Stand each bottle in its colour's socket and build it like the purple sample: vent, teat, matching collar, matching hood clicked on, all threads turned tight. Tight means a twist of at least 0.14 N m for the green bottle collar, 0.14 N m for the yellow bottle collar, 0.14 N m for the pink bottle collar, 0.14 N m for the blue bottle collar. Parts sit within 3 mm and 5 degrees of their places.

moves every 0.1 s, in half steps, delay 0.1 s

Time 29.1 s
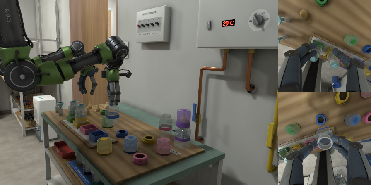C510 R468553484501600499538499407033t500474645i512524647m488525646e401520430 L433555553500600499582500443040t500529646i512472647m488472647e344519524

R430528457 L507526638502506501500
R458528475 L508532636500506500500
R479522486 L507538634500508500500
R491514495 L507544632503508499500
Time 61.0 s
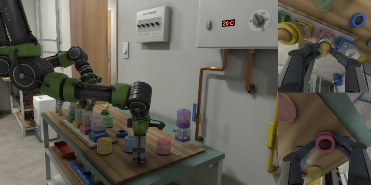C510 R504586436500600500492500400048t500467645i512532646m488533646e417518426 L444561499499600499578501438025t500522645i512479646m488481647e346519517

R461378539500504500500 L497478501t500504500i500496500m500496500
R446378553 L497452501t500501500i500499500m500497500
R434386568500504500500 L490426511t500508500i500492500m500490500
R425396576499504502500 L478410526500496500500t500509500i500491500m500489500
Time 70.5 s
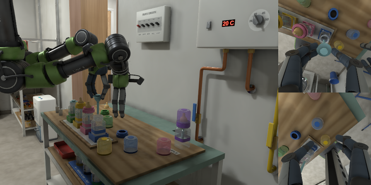C510 R486553451500600500493500400057t500463645i512537647m488537647e401520428 L460544478499600501579502438034t500526645i512475646m488475646e366514509

hold
hold
hold
L496518501496500499500
L495538502495500496500
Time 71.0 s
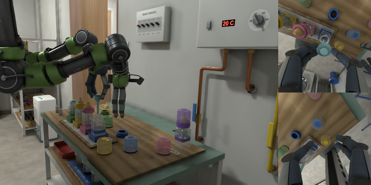C510 R485553451500600500493500400057t500463645i512537647m488537647e401520428 L460545478499600501579501438034t500526645i512475646m488475646e366514509

L495562502
L497574503
L497578501
L497570501
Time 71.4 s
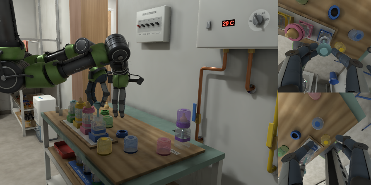C510 R485553451500600500493500400057t500463645i512537647m488537647e401520428 L459556479500600499579499438034t500526645i512475646m488475646e363515510

L497556501
L496540501
L496526501
L497514501
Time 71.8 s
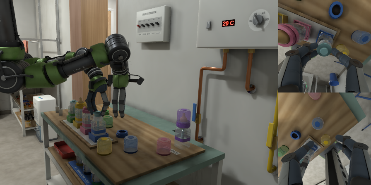C510 R485553451500600500493500400057t500463645i512537647m488537647e401520428 L459564479500600499579499438034t500526645i512475646m488475646e361516511

L498506499
hold
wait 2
Lt500498499i500501500m500501500
L497498501t500501500i500501500m500500501
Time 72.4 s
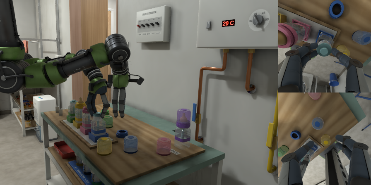C510 R485553451500600500493500400057t500463645i512537647m488537647e401520428 L459564479501600499579499438034t500526645i512475646m488475646e361516511

L497496501t500502500i500498500m500498500
L497490501t500503500i500497500m500497500
L497466501t500503500i500496500m500496499
R494496504t500504501i500495500m500496500 L498442506t500501500i500499500m500499500
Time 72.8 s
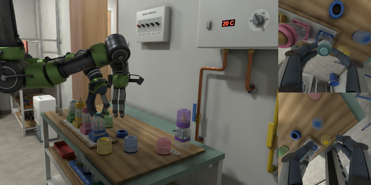C510 R485553451500600500493500400057t500463645i512537647m488537647e401520428 L459564479500600499579499438038t500528645i512472646m488473646e361516511

R486488523500498500500t500505501m500495500 L495426534500490500500i500501500
R475478547500494500500t500505500i500494499m500495500 L490426571500478500500i500501500
R460478579500492500500t500505500i500494500m500495500 L486442607500470500500
R446482606500492500500t500503499i500498499m500498499 L485462628500468500500
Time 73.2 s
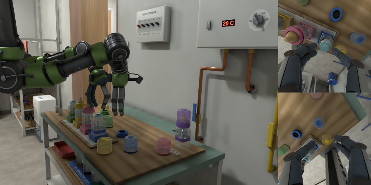C510 R483551455500600500494500400047t500468646i512532647m488532647e400520428 L459553485501600499582499443040t500529645i512472646m488472646e360516513

R438490625502492501500t500506499i500496499m500496499 L485480641500470500500
R435494632502492501500t500502500i500499500m500499500 L486492645502472501500
R433500633502492501500t500504500i500496500m500497500 L486498645502474501500
R433504633502492501500t500499500i500500501m500499500 L486502645502476501500
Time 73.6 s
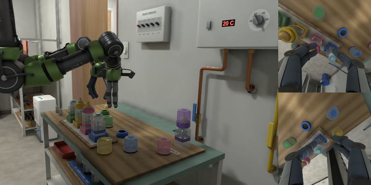C510 R474550475500600499499499400040t500472645i512528646m488529646e397520428 L457550507501600499591499458039t500529645i512472646m488472646e357517518

R433508633503492499500m500499500 L484506645502476501500
R435510634503494499500t500498500i500501500 L484508645502476501500
R435512634502494501500 L484512645502476501500
R435512634502494501500 L486514645500476500500
